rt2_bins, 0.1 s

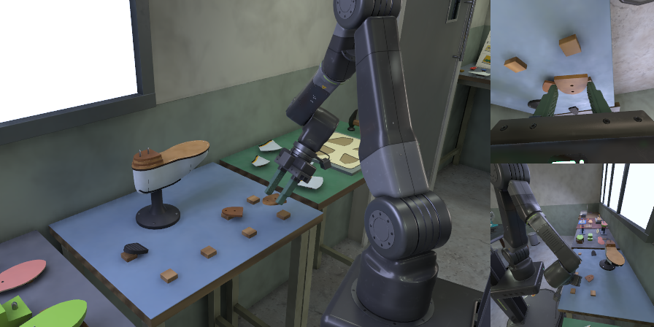R 415 -165 74, 31 51 -80, -85 53 0, 47. Base. Camera -25 774 647, 45 -79 -42, -86 -50 2

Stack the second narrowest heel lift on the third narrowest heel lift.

0 140 136 141 128 128 132 152 128 128 128
